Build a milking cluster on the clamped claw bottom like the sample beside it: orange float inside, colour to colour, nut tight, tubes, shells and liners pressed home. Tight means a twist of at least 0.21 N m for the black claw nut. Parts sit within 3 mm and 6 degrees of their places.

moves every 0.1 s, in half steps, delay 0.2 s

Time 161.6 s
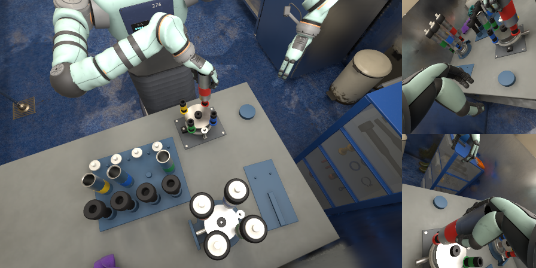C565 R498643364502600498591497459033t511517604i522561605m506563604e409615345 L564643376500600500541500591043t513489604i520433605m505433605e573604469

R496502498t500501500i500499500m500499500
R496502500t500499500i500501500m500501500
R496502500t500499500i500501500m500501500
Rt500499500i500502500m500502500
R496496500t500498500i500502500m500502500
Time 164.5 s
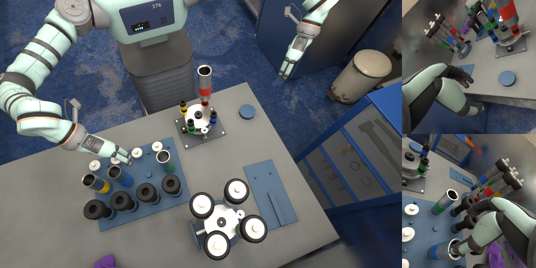C565 R435645297501600501594499466069t512499604i520580605m506580605e361629349 L564643376500600500541500591043t513489604i520433605m505433605e573603469

R493522497
R498504501
hold
hold
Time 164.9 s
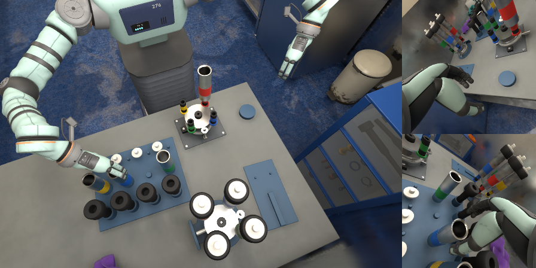C565 R431653294500600500594500467069t512499604i520580605m506580605e360632349 L564643376500600500541500591043t513489604i520433605m505433605e573603469

R499518503t500504500i500496500m500497500
R499540503t500506500i500494500m500495500
R498556501t500506500i500494500m500495500
R498562501t500506500i500494500m500495500
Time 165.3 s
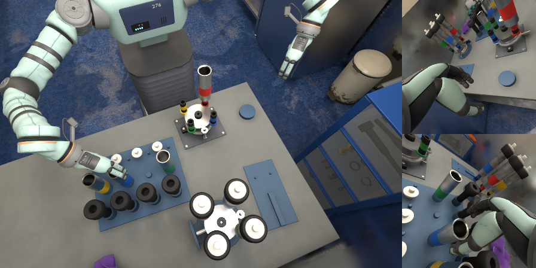C565 R431656294500600500594500467065t512501604i520577605m506579605e360635350 L564643376500600500541500591043t513489604i520433605m505433605e573603469

R499552503t500506500i500494500m500495500
R499536503t500505500i500494500m500495500
R499518503t500505500i500495500m500495500
R499504503t500505500i500495500m500495500
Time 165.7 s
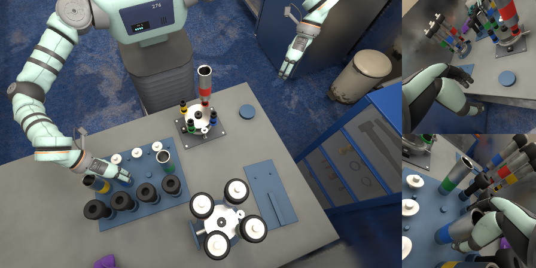C565 R431670294500600500594500467049t513508604i520569605m506571605e359641352 L564643376500600500541500591043t513489604i520433605m505433605e573603469

Rt500504500i500495500m500495500
Rt500504500i500495500m500495500
Rt500500501i500496500m500495500
Rt500499500i500501500m500495500
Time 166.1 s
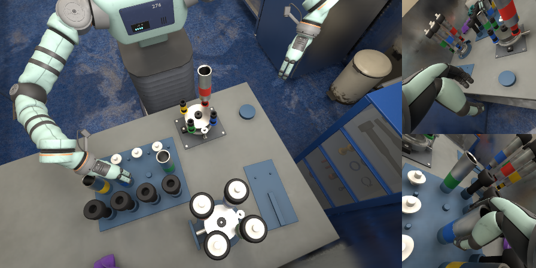C565 R431671294500600500594500467040t513513604i520564605m506566605e359642352 L564643376500600500541500591043t513489604i520433605m505433605e573603469

Rt500501500i500499500m499500500
Rt501512498i500495499m500497499
Rt502521495i499490498m500492497
Rt501519496
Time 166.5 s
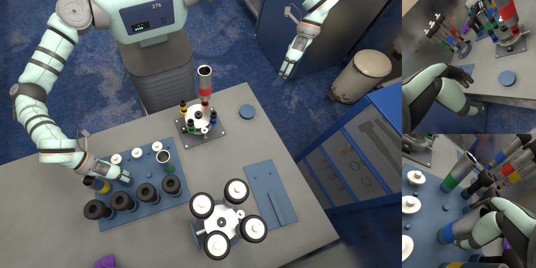C565 R431670294500600500594500467036t513515604i520563605m505563605e359642352 L564643376500600500541500591043t513489604i520433605m505433605e573603469

Rt501519496i499489498m500490497
R499494503t501519496
R499478503t501520495i499489498m499489497
R500458504t502521495i498489498
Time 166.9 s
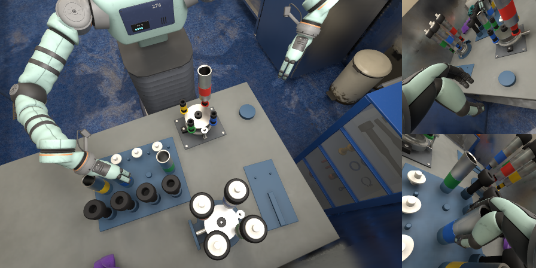C565 R431670294500600500594500467035t513515604i520562605m506563605e359642352 L564643376500600500541500591043t513489604i520433605m505433605e573603469

R509446523t502523494i498487497m499488497
R517442543t502525493
R531440561t502527492i499486497m500487496
R542444575
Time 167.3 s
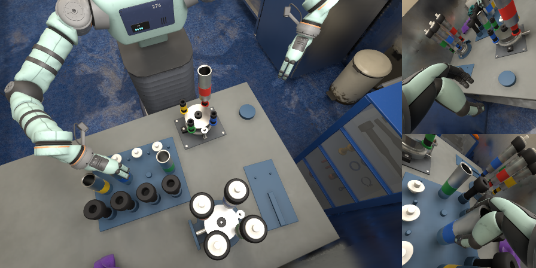C565 R433661299500600500594500467034t513515604i520562605m505562605e358636351 L564643376500600500541500591043t513489604i520433605m505433605e573603469

R551448582
R557450580
R563454579
R567456574e546480479
